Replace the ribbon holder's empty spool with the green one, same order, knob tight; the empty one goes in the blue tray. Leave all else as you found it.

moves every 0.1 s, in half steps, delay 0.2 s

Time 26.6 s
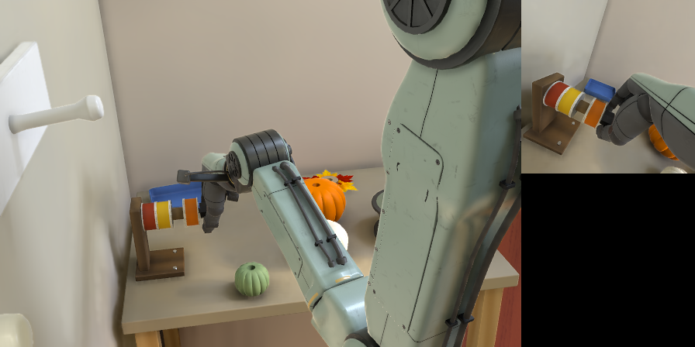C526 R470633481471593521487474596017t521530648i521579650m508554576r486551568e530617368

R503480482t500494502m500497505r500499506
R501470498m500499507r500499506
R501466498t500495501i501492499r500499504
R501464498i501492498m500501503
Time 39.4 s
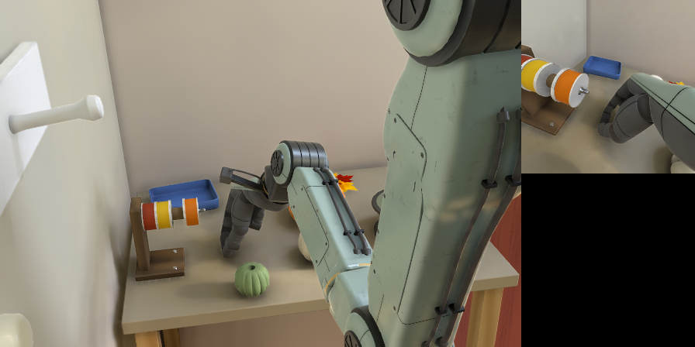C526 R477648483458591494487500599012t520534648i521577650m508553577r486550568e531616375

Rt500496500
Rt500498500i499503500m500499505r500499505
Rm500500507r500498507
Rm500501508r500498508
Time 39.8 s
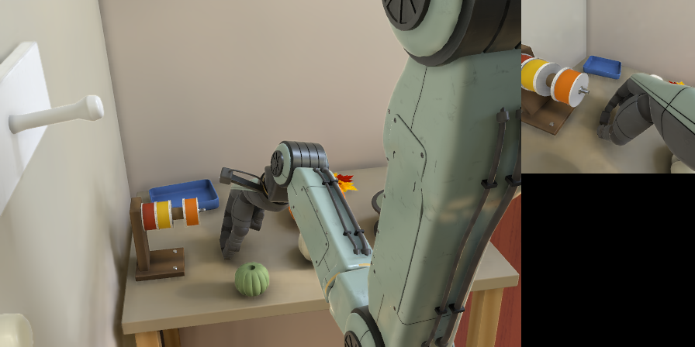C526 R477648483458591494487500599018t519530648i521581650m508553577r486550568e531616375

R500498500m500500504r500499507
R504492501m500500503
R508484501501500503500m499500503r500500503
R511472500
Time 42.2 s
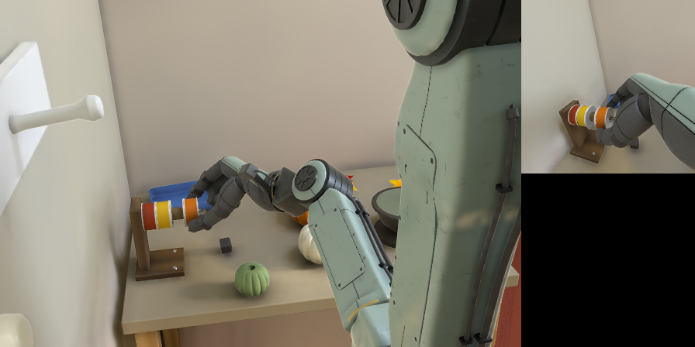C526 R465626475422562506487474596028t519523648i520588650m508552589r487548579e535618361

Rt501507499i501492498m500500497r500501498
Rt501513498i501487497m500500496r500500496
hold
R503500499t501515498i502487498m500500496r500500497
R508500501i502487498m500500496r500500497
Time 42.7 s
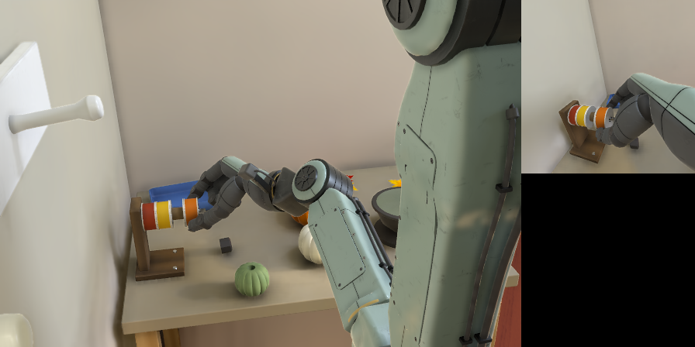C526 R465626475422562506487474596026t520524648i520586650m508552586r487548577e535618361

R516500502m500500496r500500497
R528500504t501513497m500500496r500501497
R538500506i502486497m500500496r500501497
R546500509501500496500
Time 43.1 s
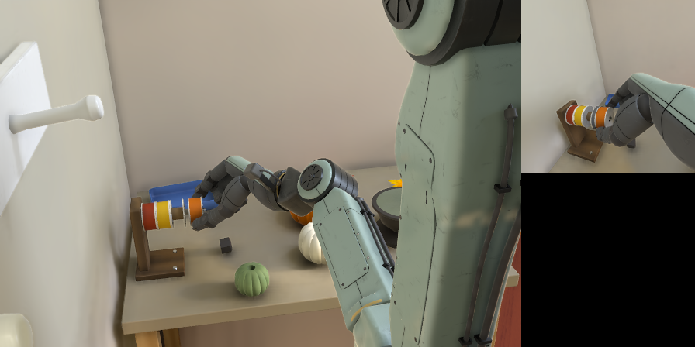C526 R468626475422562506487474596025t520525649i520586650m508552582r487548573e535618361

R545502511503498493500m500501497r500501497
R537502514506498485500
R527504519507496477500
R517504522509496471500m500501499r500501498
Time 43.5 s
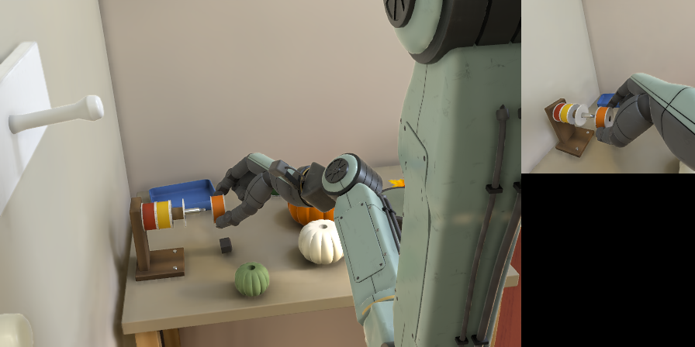C526 R478627477425565507485473595026t520525648i520586650m508553577r486550570e536618362

R510506523511496466500
R506508524512494464500
R506506524512494464500
R505508521509494465500
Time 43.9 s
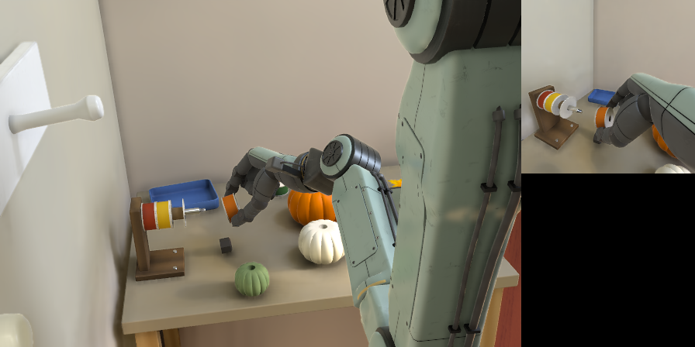C526 R482629482441580510476471593026t520525648i520586650m508554576r486551567e535617367

R502506522509496465500
R500508522512496464500
R500508522512494464500
R499508519512494464500
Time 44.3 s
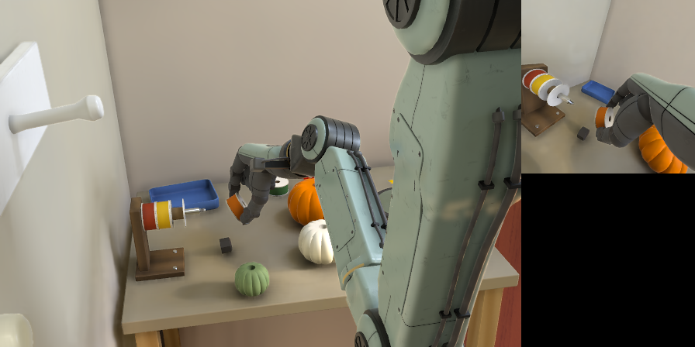C526 R484631488464592514464472589026t520525648i520586650m508554576r486551567e534616374

R499508521511496466500
R499510521509496465500
R499510521510494463500
R499510519512494464500
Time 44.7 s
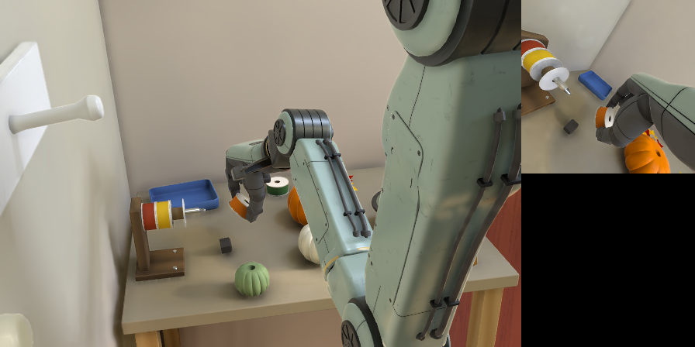C526 R485634493493597522453478585026t520525648i520586650m508554576r486551567e530614380

R499512519511494466500
R499512519511494466500
R499514519512496464500
R499512521512496464500
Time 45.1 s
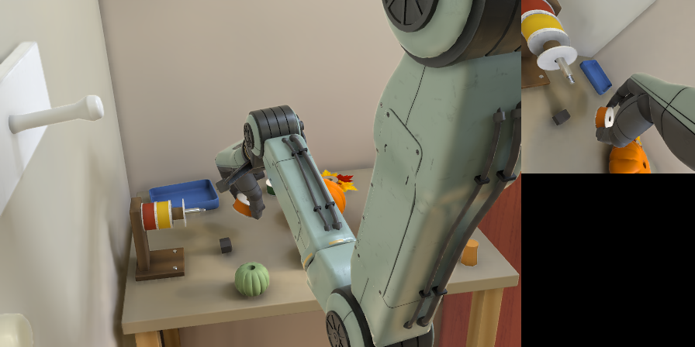C526 R486636497515595529444484582026t520525648i520586650m508554576r486551567e527614382

R497514520511494466500
R498518516509494469500
R499522515508496473500
R500526511506498479500
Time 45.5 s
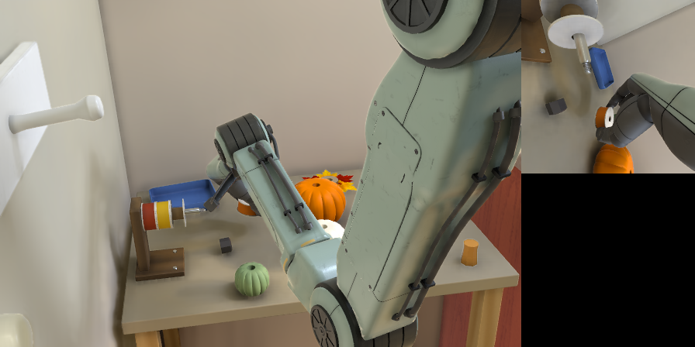C526 R487639503541583538438495578026t520525648i520586650m508554576r486551567e522612385

R499532508504498484500
R501534503
R500530500t501509499i501491499
R501522498t500502500i500498500
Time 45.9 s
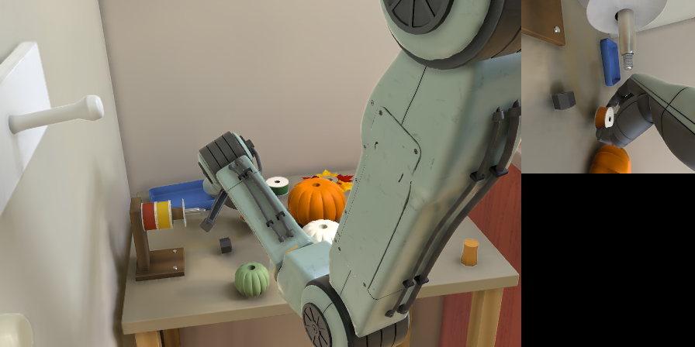C526 R487646505550577540437500577026t520525648i520586650m508554576r486551567e521612385

R500512500t500499500i500501500
hold
R500502500t500499500i500501500
Rt500499500
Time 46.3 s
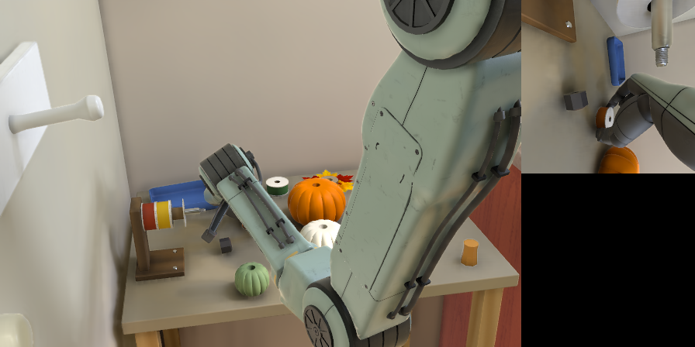C526 R487649505550577541437500577028t519523649i520588650m508554576r486551567e521612385

Rt500496500i500504500
Rt500494500i500506500m500499505r500498505
Rt500496500m500500507r500497507
Rm500500507r500497508
R498498499m500500507r500499507
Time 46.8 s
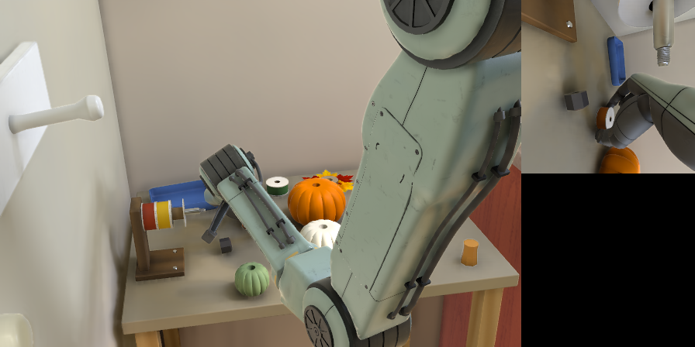C526 R487649505550577541437500577034t519520649i520591650m508554577r486551568e521612385

R495492496m500499506r500500505
R490484492m500499505r500501504
R486474486
R483464478500502504500t500503500i499498500
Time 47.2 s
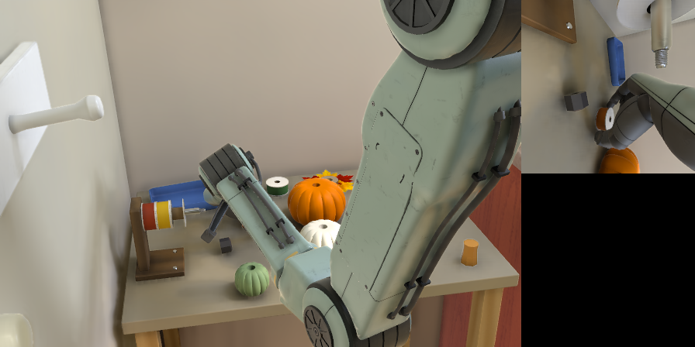C526 R487648504550577541437500577037t519518648i520594650m508553587r487548578e521612385

R481456471500504511500t500506500i499494500
R483450466497508518500t500509500i500491500
R487448461497510525500t500501500i500498500
R488450457498514529500t501505499i501495499m500500499r500500499
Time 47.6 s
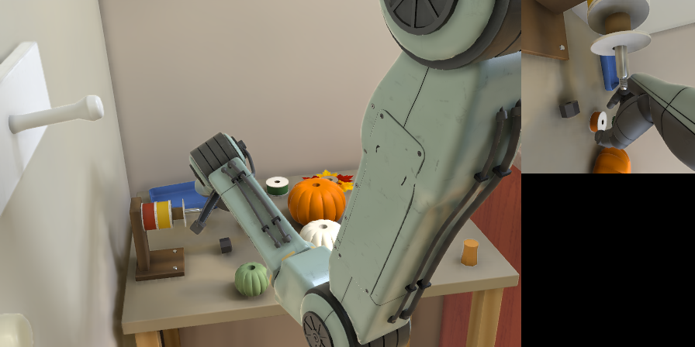C526 R483641500547579540438497578033t519520649i519592650m508553589r486549580e520613383

R488452453499516532500t500499500i500497500m500500501r500499500
R485454449498516533500t500503500i500495500r500499500
R480458450498516533500t500503500m500500501r500500501
R477460453498516533500t500504500
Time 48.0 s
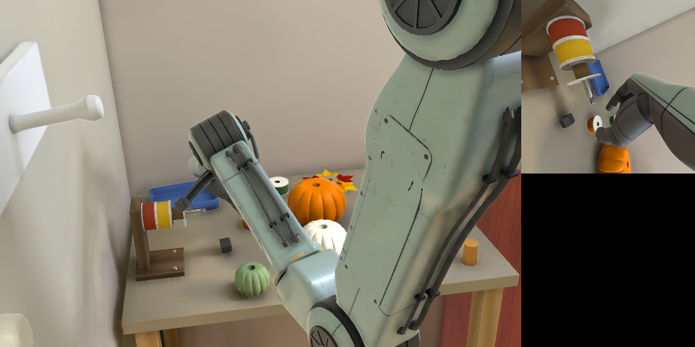C526 R479630490532588536447485584025t520526648i520586650m508553589r487548579e522614378

R472464455498516533500t500499500
R465466457498516533500t500504500i501493499m500500499r500500498
R459472461501516532500t500501500i500499500m499500500r500500499
R457476467501516532500i500498500m499500500
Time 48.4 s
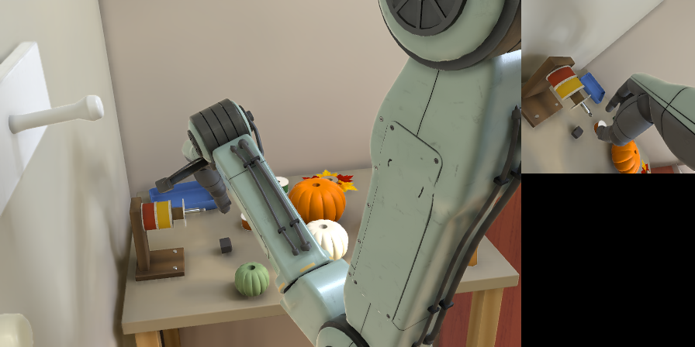C526 R473621479512594532463474589021t520528648i520583650m508552590r486548580e524615373

R459482474500514528500t499500500i499503500m500500501r500500501
R465488480500512523500
R475492488500508517500t500501500
R483494494498504510500
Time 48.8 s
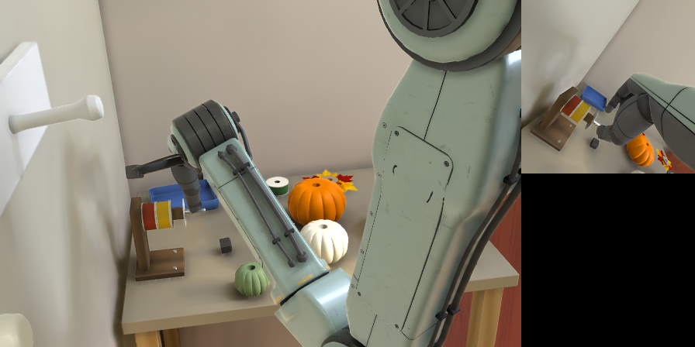C526 R463616471494594533481467592018t520529648i520581650m507552589r487548579e525616369

hold
R498500499
hold
hold
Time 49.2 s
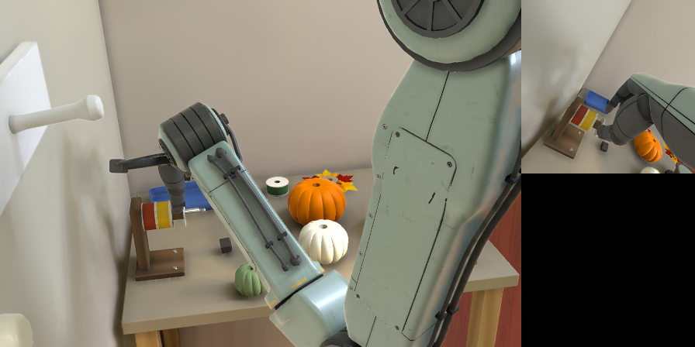C526 R459614470487594532488466593019t519530648i520582650m508552590r487548580e524616369

R499504502
R500510504
R500518506
R497524507502500501500
R496528509
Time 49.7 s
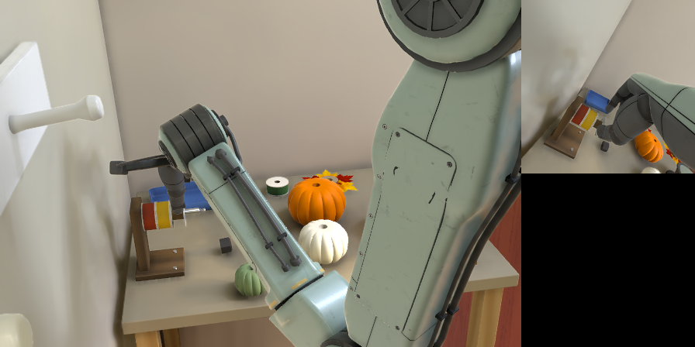C526 R459615470487594532488466593019t520530648i520582650m508552590r487548580e524616369

R496530511
R496530511
R496526509t500501500
R498516506t500504500i500496500
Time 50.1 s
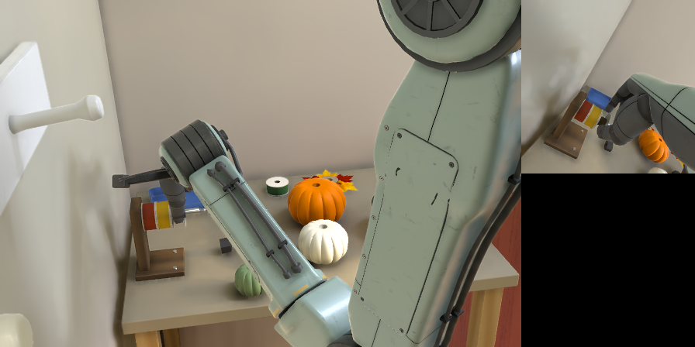C526 R458621472487594533488466593019t520530648i520582650m508552590r487548580e525616368

R499510504
Rt500504500
Rt500503500i501496500
Rt500503500
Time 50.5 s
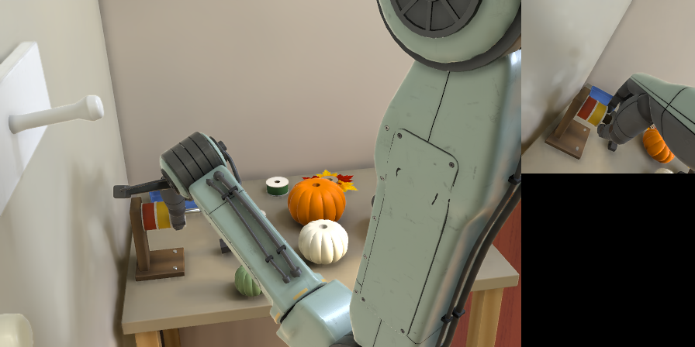C526 R458626474487593533488465593014t520533648i520580650m508552590r487548580e526616368

Rt500503500i501496500
Rt500503500i500496500
Rt500503500
Rt500504500i500501500
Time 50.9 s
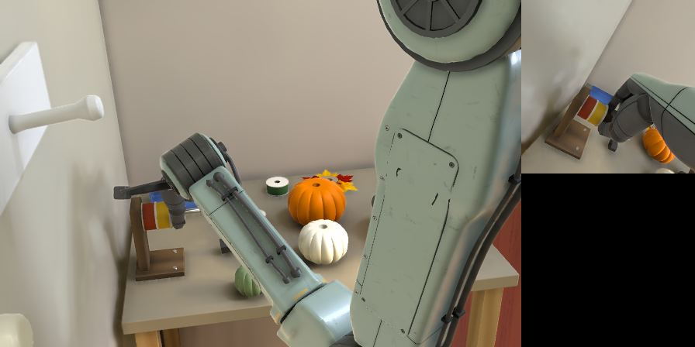C526 R458626474487593533488465593009t520536648i521576650m508552590r487548580e526616368

Rt500501500i500498500m500500499
Rt500504499i501494499m500500498r500500498
Rt500507498i501489497m500499496r500500496
R502500501t500509497m500500496
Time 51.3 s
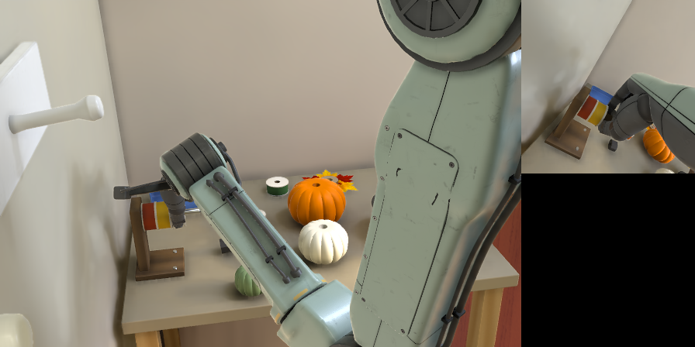C526 R458626474487593533488465593007t520538649i521576650m508552590r487548580e526616368

R508500501t501511497i502490497m500500496r500500496
R515500501m500500496r500500497
R526500504m500500496r500500497
R538500506i501490497m500500496r500501497
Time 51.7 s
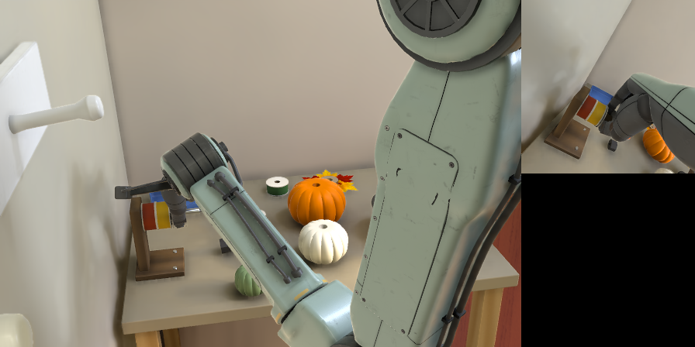C526 R458626474487593533488465593005t519538648i521573650m508552585r487548576e526616367

R549500506
R554500510m500500496r500501497
R553502518500496500500
R544502530500490500500m500500497r500501497
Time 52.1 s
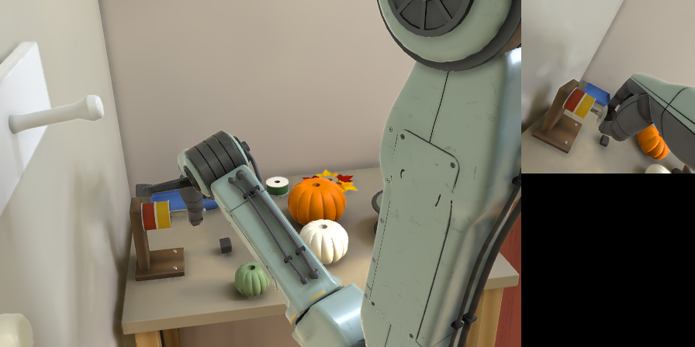C526 R466626475487593533488465593005t519539648i522573650m508553581r486549572e529617365

R527506549500484500500m500501498
R509510566503476499500
R492512578504468501500m500501499r500502499
R478512586503464503500
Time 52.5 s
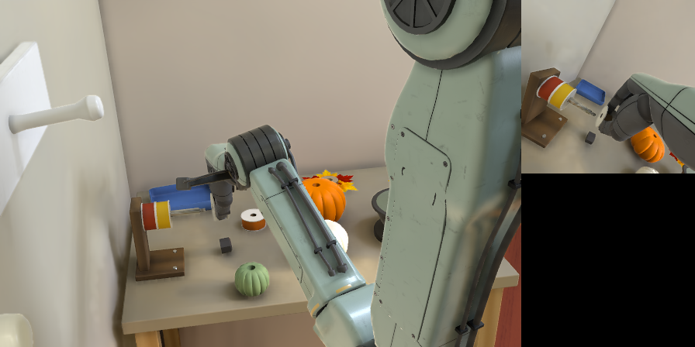C526 R476627481484594532481466592005t519538648i521573650m508553577r486550569e531617366

R467512588503464503500
R459512585504464501500
R455512579506464502500
R455510573505466504500
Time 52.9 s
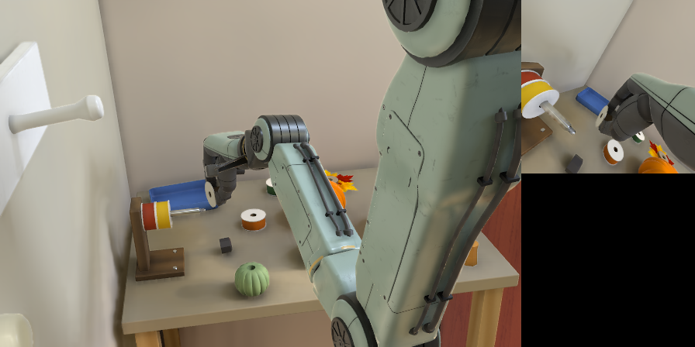C526 R470630502474593527455463582006t519538648i521573650m508554576r486552568e527612388

R461510564503470503500
R464508557503472503500
R463508552503474503500
R465508547502478501500
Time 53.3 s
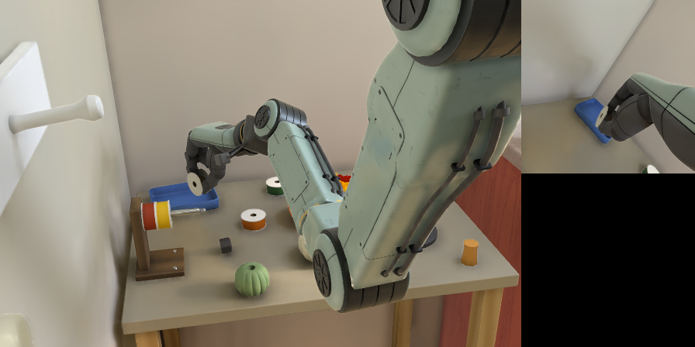C526 R462632516467592523439461569006t519538648i521573650m508554576r486552568e524605403

R469506542502480501500
R471506536502482501500
R475506533502484501500
R479504526502488501500
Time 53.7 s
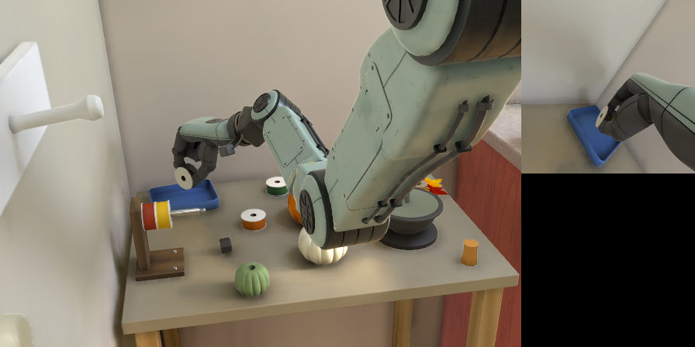C526 R455634527462591518428459556006t519538648i521573650m508554576r486552568e521593419

R487502517502492501500
hold
Rt502510497
R500500500
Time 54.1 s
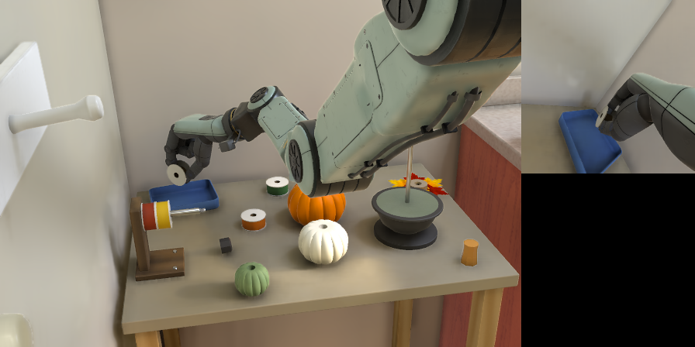C526 R450635532460590516423458549006t519538648i521573650m508554576r486552568e519582430

hold
hold
R501502498
R503508497499500502500
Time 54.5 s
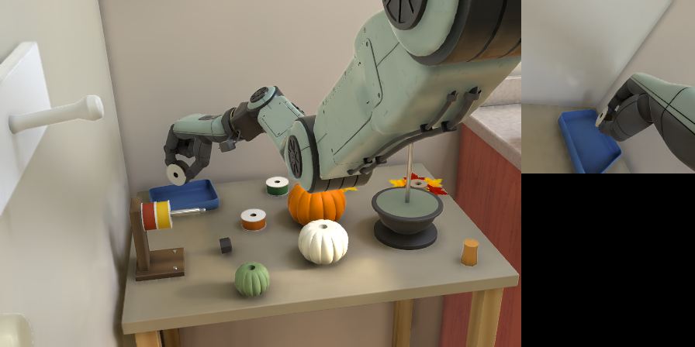C526 R450635533460590516423458548006t520539648i521573650m508554576r486552568e519582431

R505516498
R505520498
R505526498498500499500
R503530499
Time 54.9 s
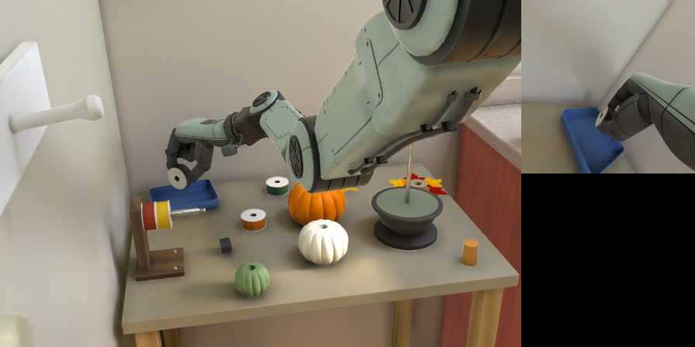C526 R451637532459590516424457549006t520539648i521573650m508554576r486552568e519582431

R500526500
R501524498t502508498i501493498
R500516500t500503499i500498499
R501508503t500499500i500501500
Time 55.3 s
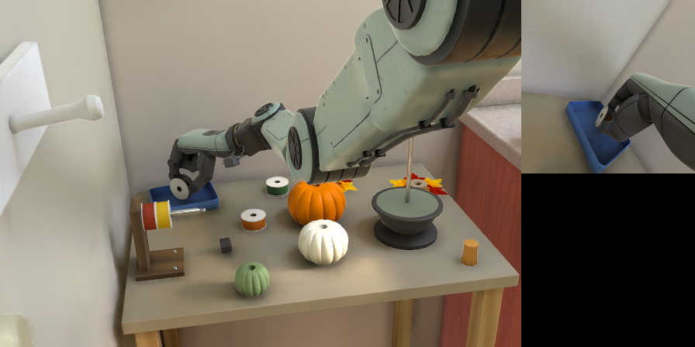C526 R452644532460590515424458549006t520538648i521573650m508554576r486552568e519579433

R500504500
Rt500499500
Rt500499500i500501500
Rt500497500i499503500
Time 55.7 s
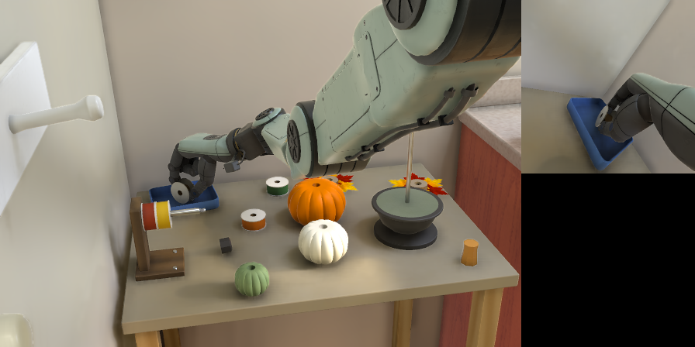C526 R452645532460590515424458549008t520537648i521575650m508554576r486552568e519578434

Rt500493500i499507500m500499503r500498503
Rt500492500i499506500m500497505r500497507
Rt500493500m500499509r500497508
Rt500498500m500500505r500498508
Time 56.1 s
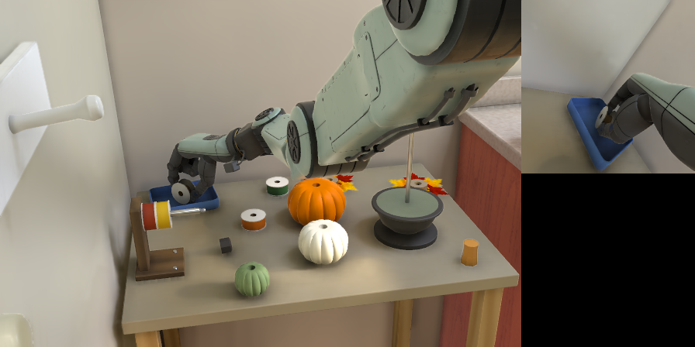C526 R451645532460590515424458549015t520532648i521579650m508553578r487551569e519578434

Rm500500504
Rt500501501m500500503r500500503
R502500501r500500502
R504494500m500500503
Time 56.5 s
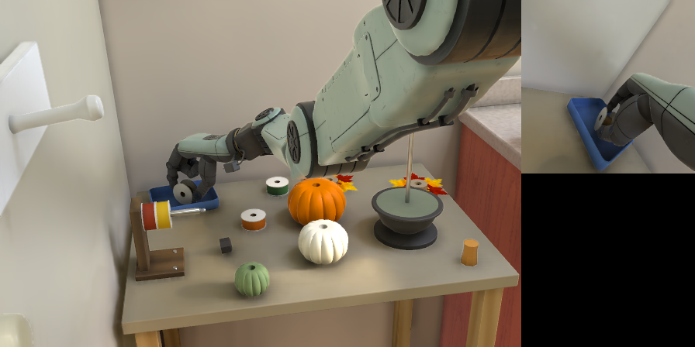C526 R452645532460590515424458549019t520529648i520582650m508552585r487548578e519578434

R507484498m500500503
R512472496
R519462494501502498500t500499500i500501500m499501502
R527460495503506493500t500495500i499505500
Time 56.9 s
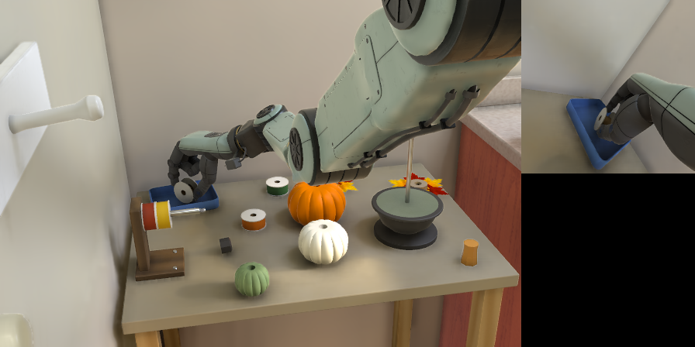C526 R453643532460590515424458549018t520530649i520582650m508551588r487548580e519580432

R532462499504510484500t500492500i499508500
R533470502506516479500t500490500i499510500
R535480505507520475500t500491500i500509500
R537492505507520471500
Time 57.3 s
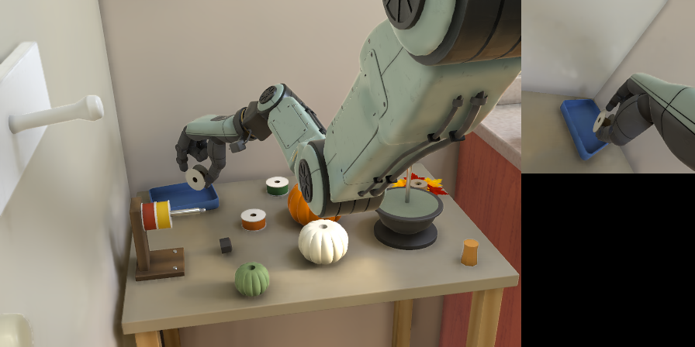C526 R461634531471593520424465554029t520523649i520589650m508552590r487548580e522590423

R537496505508522469500
R535502505508522469500
R535504505509522469500
R535506505509522469500
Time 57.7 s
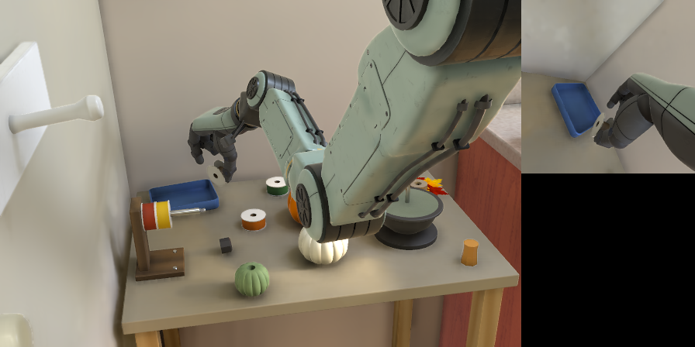C526 R469633532493596528426476564038t519517649i520595650m507552590r487548580e520593419

R533510504508522469500
R535510505508524469500
R533512504508524469500
R533514504508522469500
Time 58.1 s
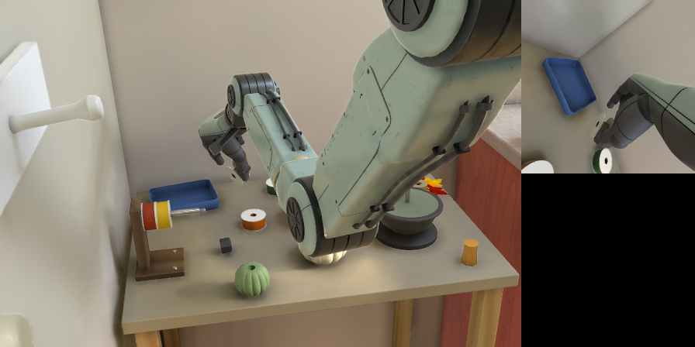C526 R478634534520593532434488575038t520517649i520595650m507552590r487548580e517596415

R533514504508520469500
R531512503509520471500
R526510504507518475500
R518508503504512482500
